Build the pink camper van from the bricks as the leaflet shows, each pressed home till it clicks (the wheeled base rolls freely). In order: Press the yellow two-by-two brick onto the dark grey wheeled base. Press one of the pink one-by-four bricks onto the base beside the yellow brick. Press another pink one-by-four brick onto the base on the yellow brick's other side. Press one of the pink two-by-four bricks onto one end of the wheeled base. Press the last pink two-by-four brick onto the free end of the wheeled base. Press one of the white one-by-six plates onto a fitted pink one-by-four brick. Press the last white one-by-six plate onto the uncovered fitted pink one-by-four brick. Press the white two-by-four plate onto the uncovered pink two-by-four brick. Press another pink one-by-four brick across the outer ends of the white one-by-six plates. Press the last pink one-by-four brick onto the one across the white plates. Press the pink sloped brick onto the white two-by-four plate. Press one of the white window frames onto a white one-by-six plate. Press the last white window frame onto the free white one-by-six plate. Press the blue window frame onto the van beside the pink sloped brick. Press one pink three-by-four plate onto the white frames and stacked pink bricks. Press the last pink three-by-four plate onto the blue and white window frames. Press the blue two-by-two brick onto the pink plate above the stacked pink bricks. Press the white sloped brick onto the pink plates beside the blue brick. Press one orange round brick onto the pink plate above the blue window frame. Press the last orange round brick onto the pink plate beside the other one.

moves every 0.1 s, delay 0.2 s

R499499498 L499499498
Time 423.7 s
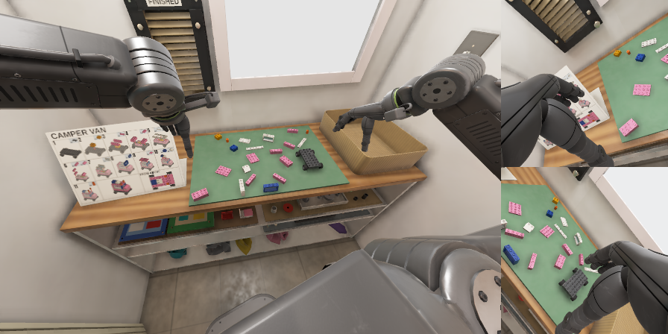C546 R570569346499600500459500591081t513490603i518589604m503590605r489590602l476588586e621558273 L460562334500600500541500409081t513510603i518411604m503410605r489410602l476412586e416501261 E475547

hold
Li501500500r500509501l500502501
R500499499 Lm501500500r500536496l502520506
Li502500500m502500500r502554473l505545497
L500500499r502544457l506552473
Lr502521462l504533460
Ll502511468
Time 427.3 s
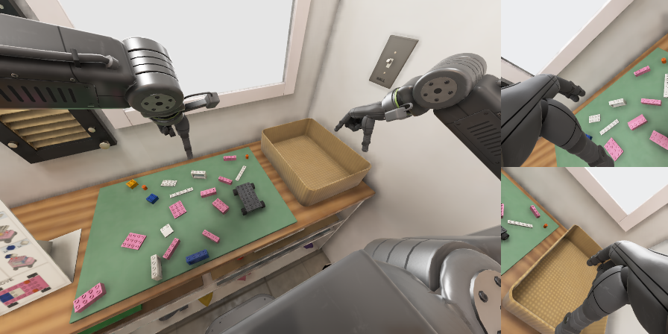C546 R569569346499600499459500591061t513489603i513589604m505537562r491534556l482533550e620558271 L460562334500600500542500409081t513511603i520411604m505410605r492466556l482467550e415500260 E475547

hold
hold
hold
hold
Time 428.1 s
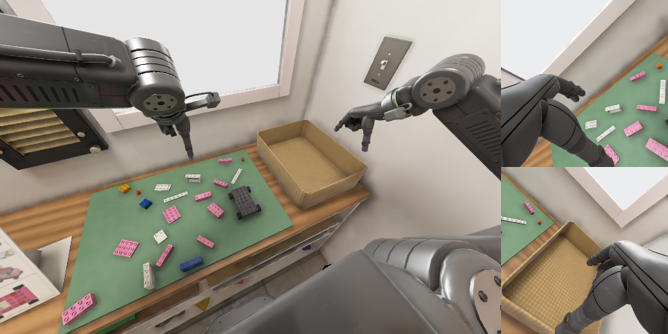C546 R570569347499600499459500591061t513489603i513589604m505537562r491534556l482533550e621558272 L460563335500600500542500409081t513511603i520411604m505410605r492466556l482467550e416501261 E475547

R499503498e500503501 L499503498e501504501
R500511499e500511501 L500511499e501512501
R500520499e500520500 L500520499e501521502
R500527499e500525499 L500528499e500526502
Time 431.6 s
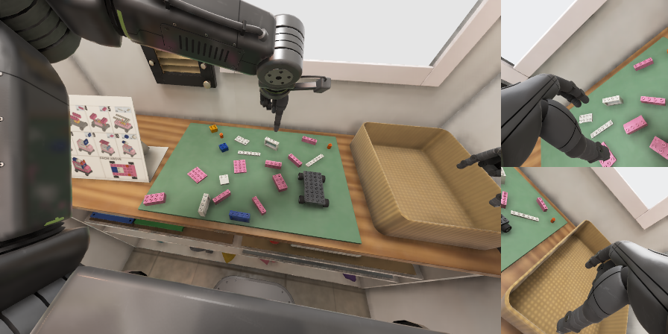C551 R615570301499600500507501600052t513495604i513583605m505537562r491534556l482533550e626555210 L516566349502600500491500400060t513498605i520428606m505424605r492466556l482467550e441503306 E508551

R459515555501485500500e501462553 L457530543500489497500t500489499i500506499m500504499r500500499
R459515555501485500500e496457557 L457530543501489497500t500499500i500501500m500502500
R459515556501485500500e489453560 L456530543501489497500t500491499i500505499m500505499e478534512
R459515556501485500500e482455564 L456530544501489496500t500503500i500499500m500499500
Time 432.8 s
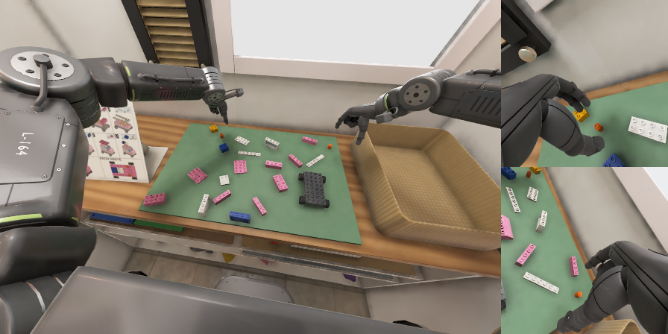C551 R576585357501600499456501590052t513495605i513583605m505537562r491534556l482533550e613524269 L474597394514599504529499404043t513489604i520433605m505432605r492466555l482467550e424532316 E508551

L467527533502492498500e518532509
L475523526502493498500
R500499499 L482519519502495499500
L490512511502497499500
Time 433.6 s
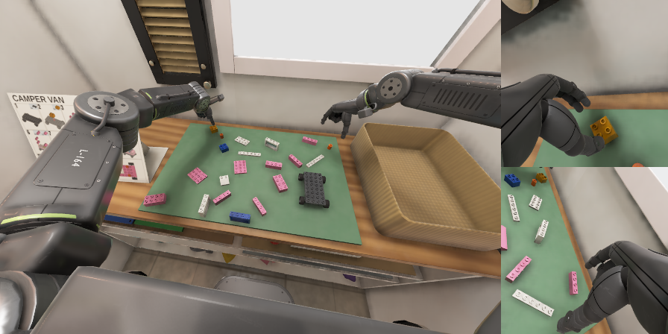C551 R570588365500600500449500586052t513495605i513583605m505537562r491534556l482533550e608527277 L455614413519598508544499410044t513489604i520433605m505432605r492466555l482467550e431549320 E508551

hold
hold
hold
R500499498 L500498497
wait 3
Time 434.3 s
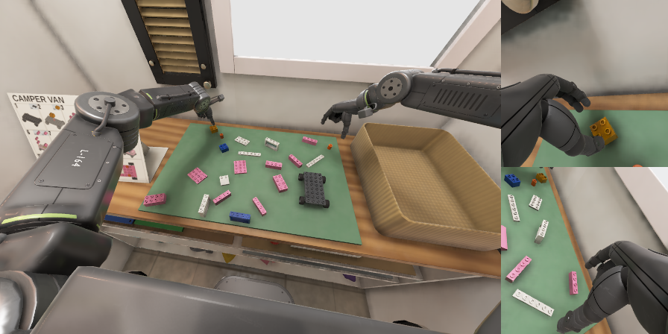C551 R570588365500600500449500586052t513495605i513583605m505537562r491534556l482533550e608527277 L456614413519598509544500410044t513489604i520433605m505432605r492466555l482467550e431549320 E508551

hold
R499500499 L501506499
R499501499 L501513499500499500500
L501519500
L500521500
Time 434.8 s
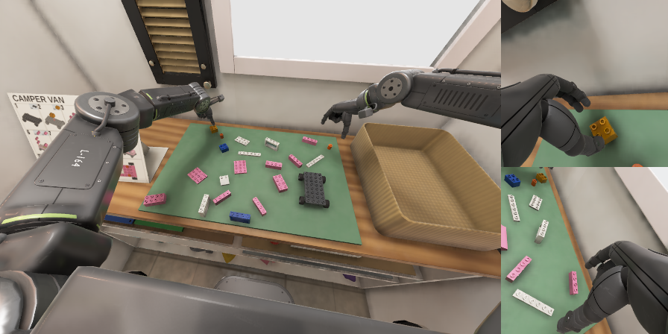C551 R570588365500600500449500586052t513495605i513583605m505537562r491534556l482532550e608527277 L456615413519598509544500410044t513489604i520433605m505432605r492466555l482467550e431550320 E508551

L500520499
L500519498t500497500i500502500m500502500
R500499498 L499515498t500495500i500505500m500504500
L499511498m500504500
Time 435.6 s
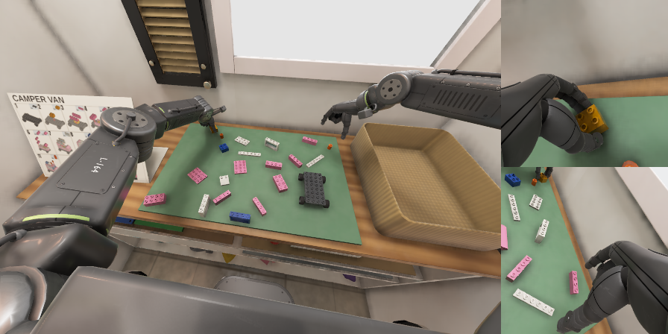C551 R570588365500600500449500586052t513495605i513583605m505537562r491534556l482533550e609527277 L456626414519598509545500411033t513484604i520438605m505437605r492466555l482467550e435558320 E508551

Lt500501500i500499500m500504500
Li500499500m500499500
Lt501483496i499508498m500506498r500500499l500500499
Lt503466487i498517495m499515494r500500498l500500498
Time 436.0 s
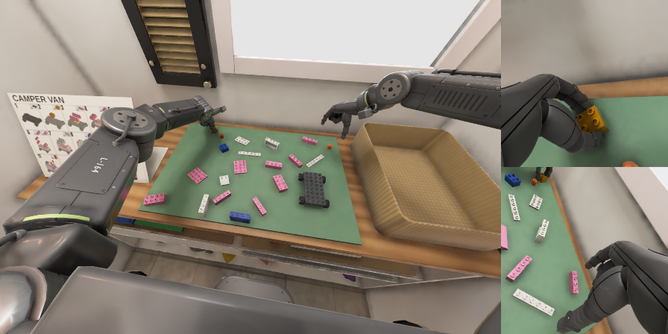C551 R570588365500600500449500586052t513495605i513583605m505537562r491534556l482533550e609527277 L456626414519598509545500411030t513483604i520440605m505441605r492466555l482467550e435558320 E508551

Lt505457478i498523492m499521491r500500497l501500498
L500497498t505460479l501500498
L500489498t505459479i497524491m500522490r500500498l501500498
L501480497r500500498
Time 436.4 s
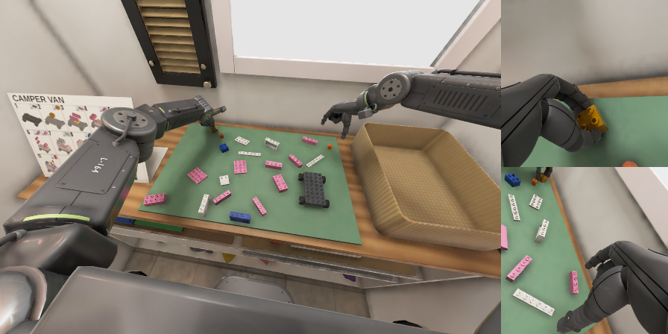C551 R570588365500600500449500586052t513495605i513583605m505537562r491534556l482533550e609527277 L456626414519598509545500411025t513479604i521441605m505441605r492466553l482467548e435558320 E508551

L510473489500506500500t506459478r500500498l500500498
Re499503502 L521470479500514500500e479471496
L535474468500523500500t508458477r500500498l500500498e476470494
L545481459500529500500e478474493
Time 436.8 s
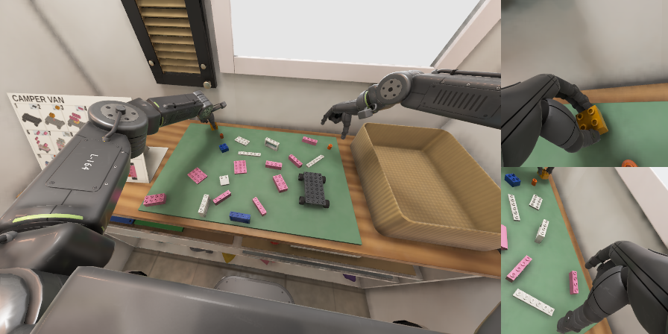C551 R570588365500600500449500586052t513495605i513583605m505537562r491534556l482533550e608527277 L458619412519598509542500409025t511480604i520443605m508441604r492467551l482467546e433554320 E508551

L551487454500533500500
L554491452500535500500r500499499l500499499
L555493452499535499500
L555494452499535499500
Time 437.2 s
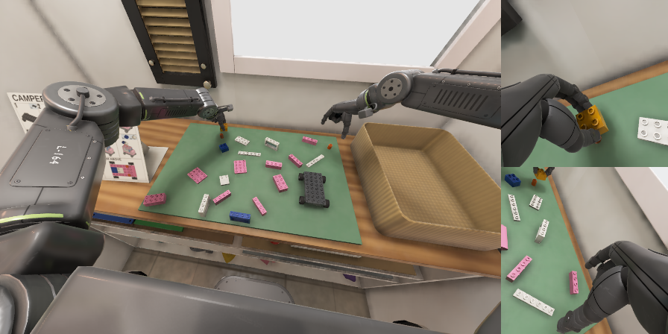C551 R570588365500600500449500586052t513495605i513583605m505537562r491534556l482533550e609528277 L473613399520598503510501400025t512479604i520442605m508441604r492467549l482467544e424544318 E508551

L555496452499535499500e505497502
L556497452500536500500t508458477r500499499l500499499
L556497452500536500500
L556498452500535499500
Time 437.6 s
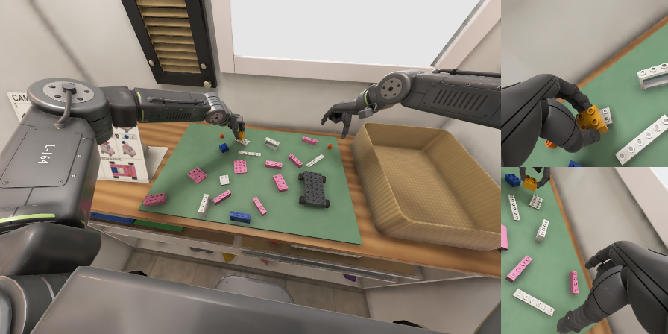C551 R570588365500600500449500586052t513495605i513583605m505537562r491534556l482533550e609528277 L492611383519598494469500405025t512479604i520442605m508441604r492466548l482466544e422542317 E508551

L556499452499535499500
L556499452499535499500t507458477i497522492r499499499
L557500452499536500500e529517508
L556500452500536500500e534516508
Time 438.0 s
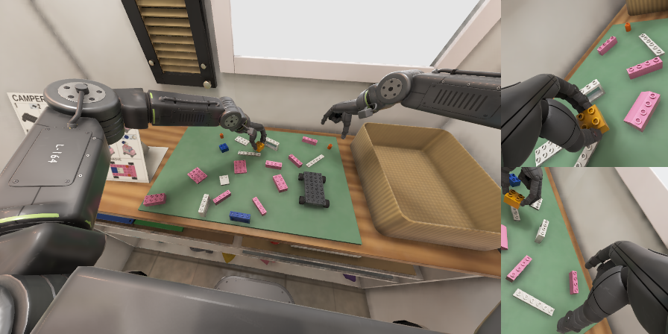C551 R570588365500600500449500586052t513495605i513583605m505537562r491534556l482533550e609528277 L510611367515598487434500425025t514480604i520442605m508442604r492465547l482465543e426543318 E508551

L556501452500536499500
L556501452500535499500
L556503452499535499500
L554503453499534499500
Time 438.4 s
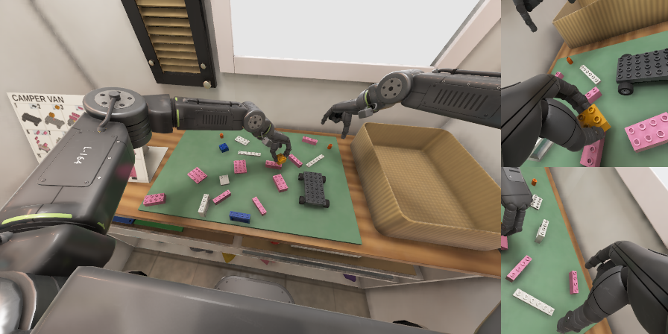C551 R570588365500600500449500586052t513495605i513583605m505537562r491534556l482532550e608528277 L529611351508598482409499459025t518480604i519442605m508443604r491464547l482465543e437548321 E508551

L550504456499531499500t501458477e551519497
L544504461500527499500
L534506469500522499500
L525506477500516500500
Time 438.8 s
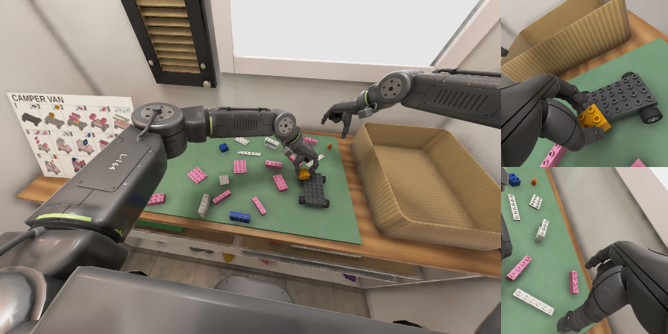C551 R570588365500600500449500586052t513495605i513583605m505537562r491534556l482533550e608528277 L547612336500598479400500497025t517480604i519442605m508443604r491464547l482465543e453556321 E508551

L514505486500510500500
hold
hold
Lt501458477
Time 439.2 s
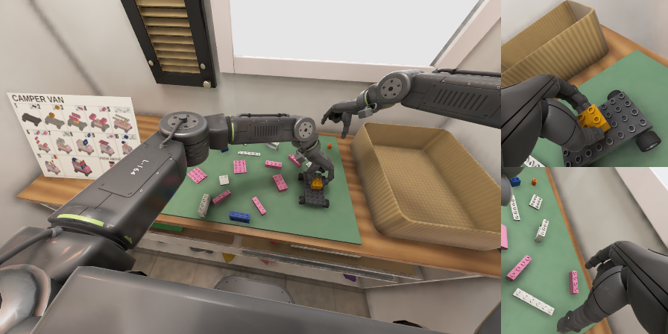C551 R570588365500600500449500586052t513495605i513583605m505537562r491534556l482533550e608528277 L556614329496598479401499515025t517480604i519442605m508443604r491464547l482465543e465559319 E508551

hold
hold
hold
hold
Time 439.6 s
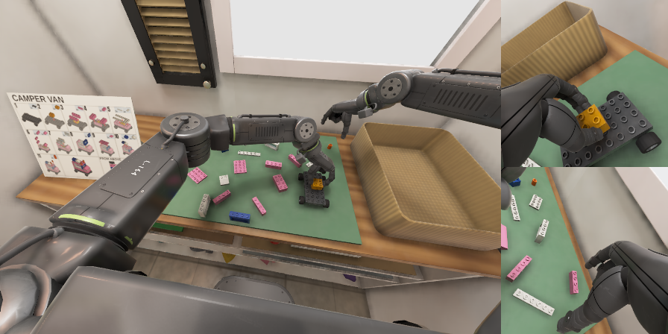C551 R570588365500600500449500586052t513495605i513583605m505537562r491534556l482533550e608528277 L556615329496598479401500516025t515480604i519442605m508443604r491464547l482465543e466560319 E508551

R498499499 L497499499
hold
L498499500
R498499499
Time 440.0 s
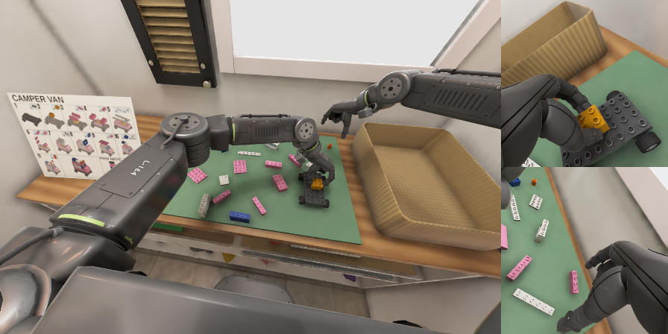C551 R570588365499600500449500586052t513495605i513583605m505537562r491534556l482533550e608528277 L556614329496598479401500516025t515480604i519442605m508442604r491464547l482465543e465560319 E508551

Lt502458478i499522492
hold
hold
L498501499500501500500i496519493m496523489
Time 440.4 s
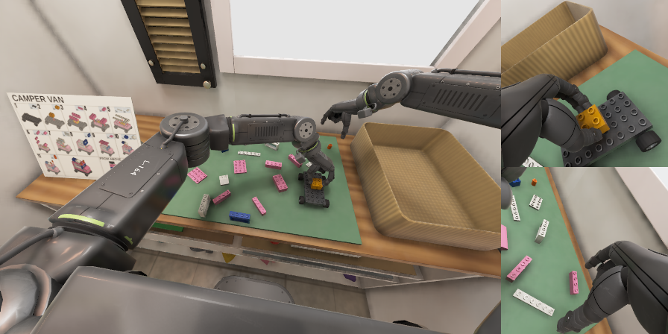C551 R569588365500600500449500586052t513495605i513583605m505537562r491534556l482533550e608527277 L555614329496598479401500516025t513480604i521442605m508442605r491464547l482465543e465560319 E508551

L498503500500502500500
L499505500t512459478i495517494m495525488
L499504500
L499504500t514459478
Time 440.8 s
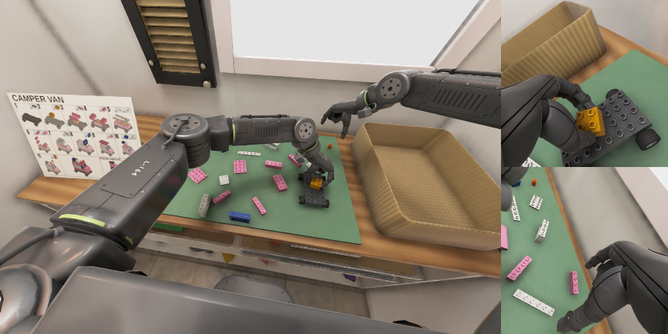C551 R569588365500600500449500586052t513495605i513583605m505537562r491534556l482533550e608527277 L555615329496598479402500517024t506478603i523444605m510440605r491464547l482465543e466560319 E508551

L499504499i496521492m503520491
L499508499m504516494
L499512498
L499515498t502458477i498523492m501517493
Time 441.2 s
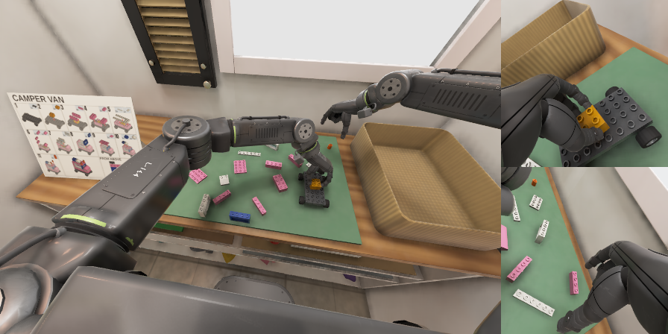C551 R569588365500600500449500586052t513495605i513583605m505537562r491534556l482533550e608528277 L555616329496598479402500518025t516480604i520442605m502444604r491464547l482465543e466561319 E508551

L499518498i498523491m501518491
hold
L499517499
hold
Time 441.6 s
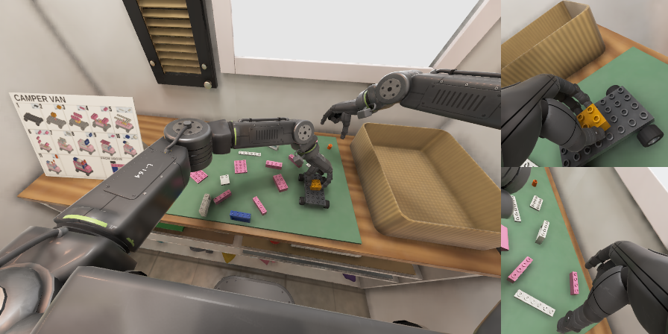C551 R570588365500600500449500586052t513495605i513583605m505537562r491534556l482533550e609528279 L556618330497598479402501517025t518481604i522442605m504445603r491464547l482465543e467563320 E508551

hold
hold
L498510499
L498505499
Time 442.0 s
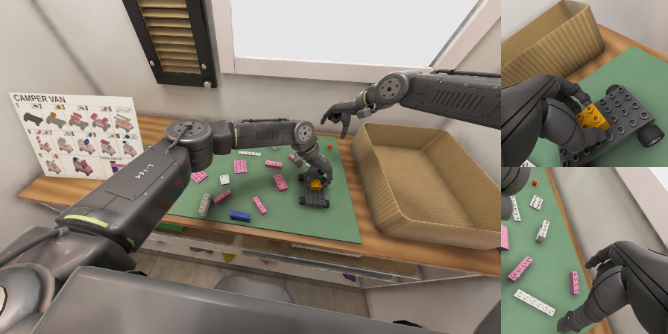C551 R570588365500600500449500586052t513495605i513583605m505537562r491534556l482533550e608528279 L556618330497598479402501517025t518481604i523443604m504445602r491464547l482465543e467563319 E508551

L498501499
L498497499
L498495499
L498493498501501500500
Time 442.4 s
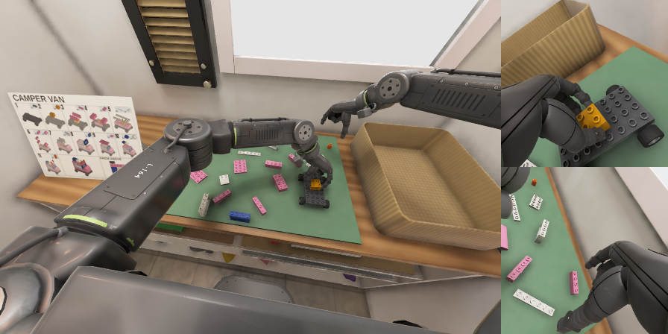C551 R570588365500600500449500586052t513495605i513583605m505537562r491534556l482533550e608528278 L556617330496598479402500517025t518481604i523443604m504445603r491464547l482465543e467563319 E508551

L499494497501506499500e507497500
L500496497501511499500
L500498498500510499500
L500499498t505457477
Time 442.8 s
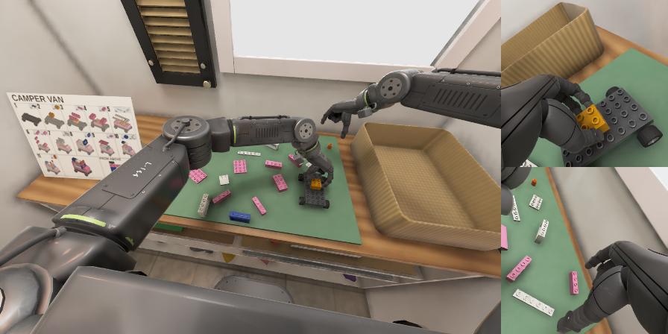C551 R569588365500600500449500586052t513495605i513583605m505537562r491534556l482533550e608527277 L555616329496598480402500521025t515481604i523443604m504444604r491464547l482465543e466561319 E508551

hold
hold
hold
L499501499501497500500
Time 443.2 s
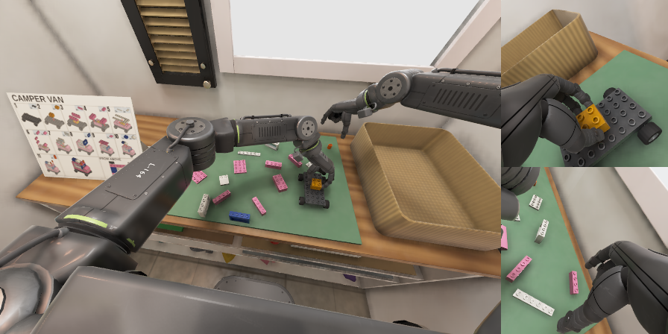C551 R569588365500600500449500586052t513495605i513583605m505537562r491534556l482532550e608527277 L556616329495598480404501528025t516481604i523443605m504444604r491464547l482465543e468562318 E508551

L499502499501495499500
L498503499501495499500
L498503499
L498504499
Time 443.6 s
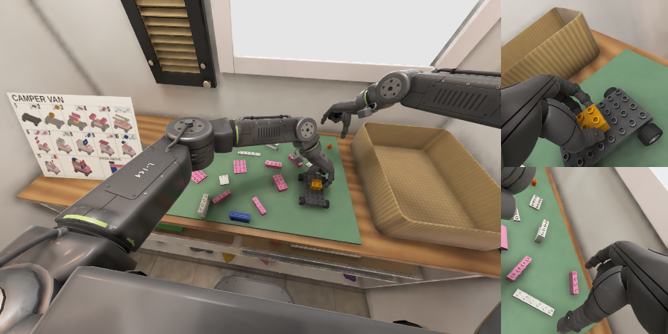C551 R569588365499600500449500586052t513495605i513583605m505537562r491534556l482533550e608527277 L556616329496598481403501525025t517481604i523443605m504444604r491464547l482465543e468562318 E508551

L499504499
hold
hold
hold
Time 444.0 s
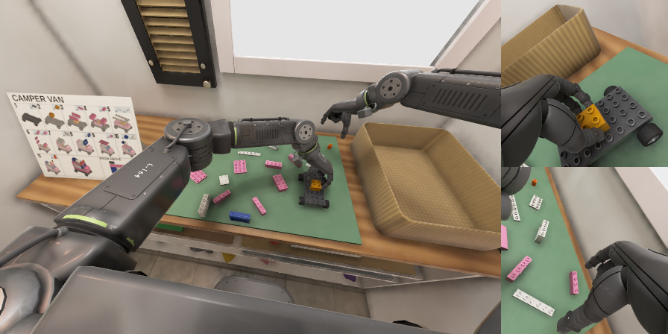C551 R569588365500600500449500586052t513495605i513583605m505537562r491534556l482533550e608527277 L556617329497598481403501523025t517481604i523443605m504444604r491464547l482465543e467562319 E508551

L499500499t502475492i496511497m501510496
Lt499500500i500501500m500501500
L499499499t500501500i501499500m500499500
Lt500501500i501499500m499499500
Lt500501500i500498500m499498500
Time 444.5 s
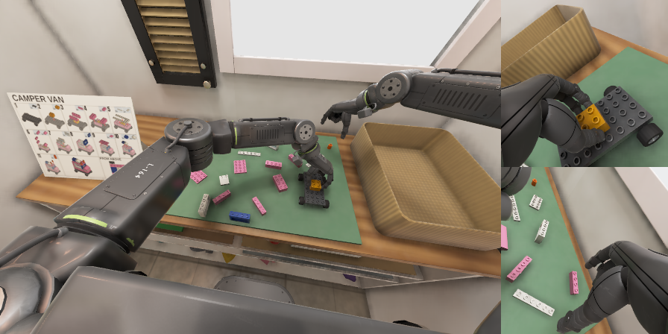C551 R569588365500600500449500586052t513495605i513583605m505537562r491534556l482533550e608528277 L556617329497598481403501523028t516483605i522442605m504443604r491464547l482465543e467563319 E508551

L498498499t500501500i500497500m500497500
L498493499t499507499i499492500m500492500r500501503l500502502
L499488498t497505500i498494500m501493501l500501502
L499484498t497502500i498497500m501496501r500501506l501502505
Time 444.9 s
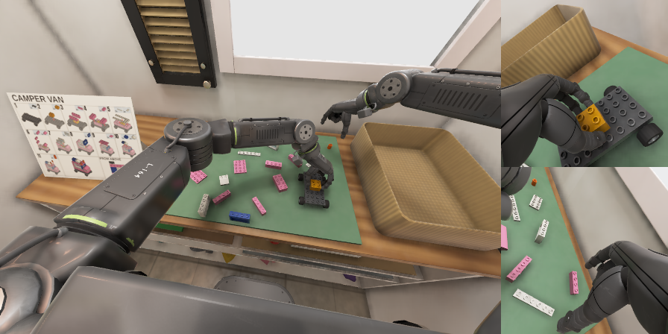C551 R569588365500600500449500586052t513495605i513583605m505537562r491534556l482533550e608527277 L555617329496598481403501523032t516485605i523439605m504440604r491464547l482465543e467562319 E508551

L501484498500499500500i498500500l501500503
L510488497499496501500m501500500l500500502
L518493496499492501500t499499500r500500502l500500501
L517497495t499499500l500500501
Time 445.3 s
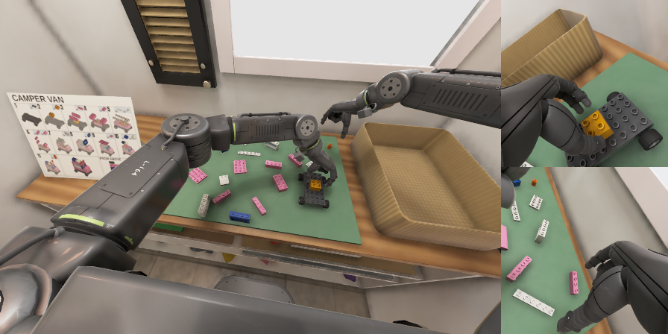C551 R569588365500600500449500586052t513495605i513583605m505537562r491534556l482533550e608527277 L556612328496598481403501522041t514488604i521435605m505435605r491466553l482467547e466560319 E508551

Ll500500501
Lr500500501l500500501
hold
Ll501500501
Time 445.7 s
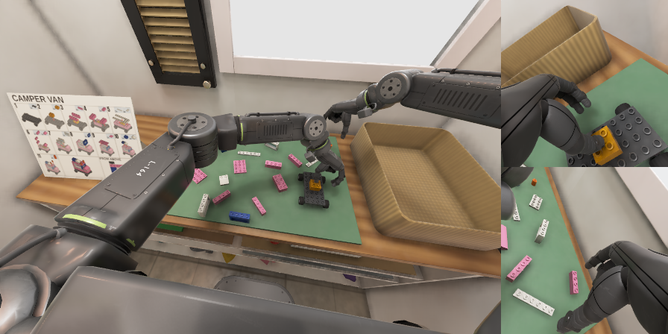C551 R569588365499600500449500586052t513495605i513583605m505537562r491534556l482533550e608527277 L561611327497598480401500516040t513487604i520435605m505435605r491466554l481466548e470559318 E508551

Lr500501501
L499501499500499500500
L499503499
L499508499l500501501
L499513499e504514497
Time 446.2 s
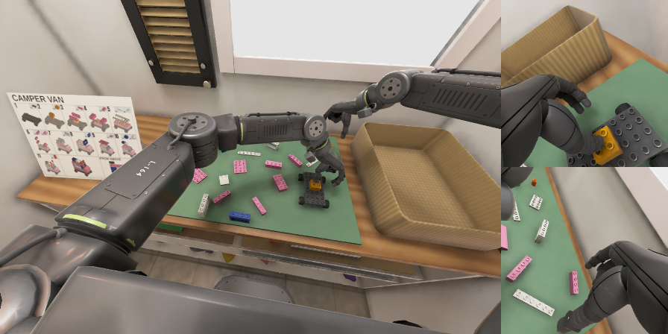C551 R569588365500600500449500586052t513495605i513583605m505537562r491534556l482533550e608527277 L561611327497598480401500516040t513487604i520435605m505435605r491466555l482467549e470559318 E508551

L499516499e504518496
L499515498e503516496
L498515498e501513497
L498514499500500500500e501511498
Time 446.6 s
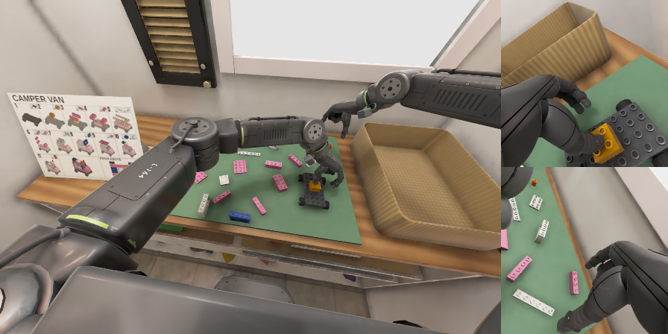C551 R569588365500600500449500586052t513495605i513583605m505537562r491534556l482533550e608528278 L561614328497598480401500515039t514487604i520435605m505435605r491467556l482467550e471562318 E508551

L499511500t495501501
L499505500t493501501
L499501500t491501501
L498499500t491501501
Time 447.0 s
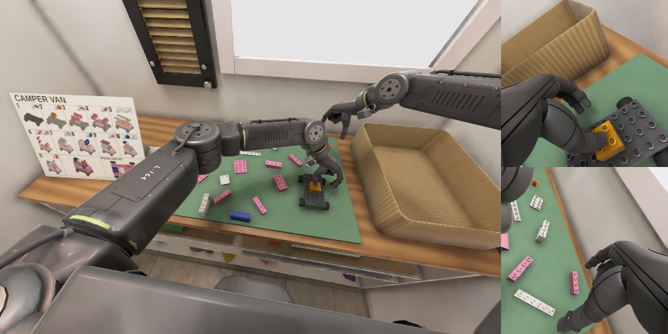C551 R570588365500600500449500586052t513495605i513583605m505537562r491534556l482533550e608528279 L562615328495598480401498515039t518486604i520435605m505435605r491467556l482468550e472563318 E508551

L498496499t492502501
L498492499
L498490498t498502500
hold
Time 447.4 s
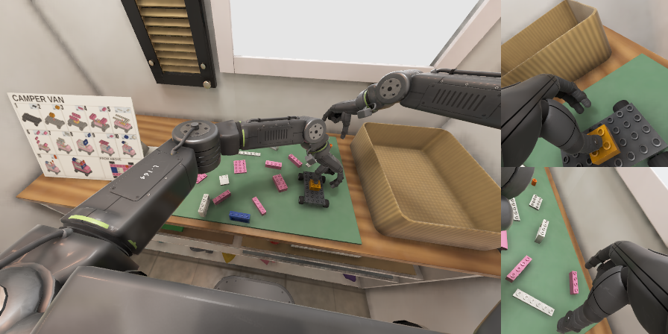C551 R569588365499600500449500586052t513495605i513583605m505537562r491534556l482533550e608528278 L561614328495598480401498515038t510486605i520435605m505435605r491467556l482468550e471563317 E508551

L499495499t504500499
Lt505500500
hold
Lt502500500
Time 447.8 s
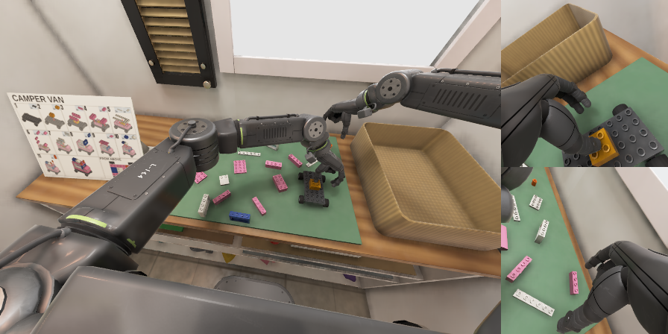C551 R569588365500600500449500586052t513495605i513583605m505537562r491534556l482533550e608527277 L561612327496598480401499515040t508488605i520435605m505435605r491467556l482468550e470562318 E508551

hold
R501498498500501499500
R508495497501503500500
R519490495502506501500
R532485492503510502500e512493482
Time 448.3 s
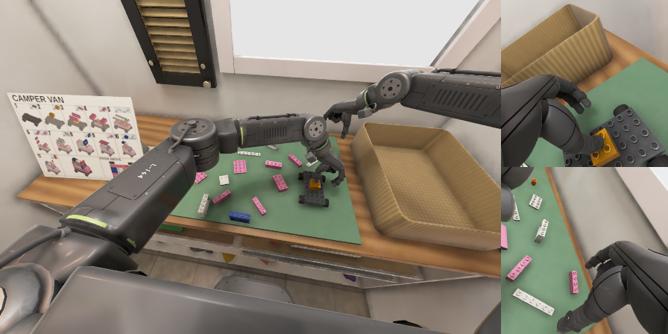C551 R570588365500600500450500587052t513495605i513583605m505537562r491534556l482533550e608527277 L561612327497598480401500515040t512487605i520435605m505435605r491467556l482468550e470562318 E508551

R543480488504514503500
R552477483505518505500
R558475477506521507500e524495455
R561476471507524511500e525499447
